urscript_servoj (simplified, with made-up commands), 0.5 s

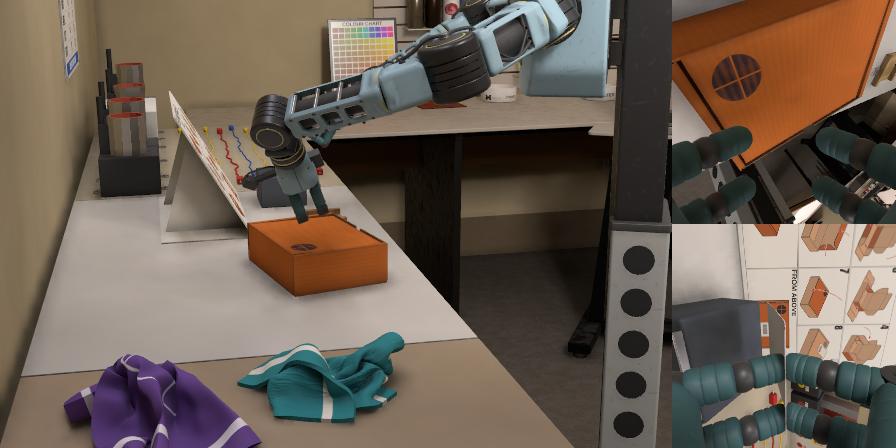R joints 81 54 -113 81 -28 -2 119, 667 -261 168, 78 38 -50, 45 21 87, 0, tips 19 -4 107, 19 6 107, -19 6 107, -19 -4 106. L joints 55 68 -71 77 -58 78 -68, 454 331 150, -9 -63 -77, 45 -72 54, 36, tips 19 26 110, 19 -26 111, -19 -26 111, -19 26 111. Torso joints 807. Base. Camera -50 1961 575, 26 -93 -26, -96 -27 -2
right: servoj([1.4136, 0.9375, -1.9758, 1.4051, -0.4966, -0.0410, 2.0799])
right: rq_move(255)
right: set_thumb([0.019, -0.004, 0.107])
right: set_index([0.019, 0.006, 0.107])
right: set_middle([-0.019, 0.006, 0.107])
right: set_ring([-0.019, -0.004, 0.106])
left: servoj([0.9640, 1.1916, -1.2452, 1.3370, -1.0178, 1.3532, -1.1913])
left: rq_move(172)
left: set_thumb([0.019, 0.026, 0.110])
left: set_index([0.019, -0.026, 0.111])
left: set_middle([-0.019, -0.026, 0.111])
left: set_ring([-0.019, 0.026, 0.111])
set_torso([0.807])
set_base([0.000, 0.000, 0.0000])

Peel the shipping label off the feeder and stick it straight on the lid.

right: servoj([1.6456, 0.7365, -2.2812, 1.6859, -0.2458, -0.3854, 2.0447])
right: set_thumb([0.019, 0.006, 0.099])
right: set_index([0.019, -0.012, 0.089])
right: set_middle([-0.019, -0.012, 0.085])
right: set_ring([-0.019, 0.011, 0.091])
left: servoj([0.9632, 1.1914, -1.2459, 1.3370, -1.0184, 1.3514, -1.1918])
left: set_thumb([0.019, 0.027, 0.111])
left: set_index([0.019, -0.027, 0.111])
left: set_ring([-0.019, 0.027, 0.111])
set_base([0.000, 0.000, -0.0006])
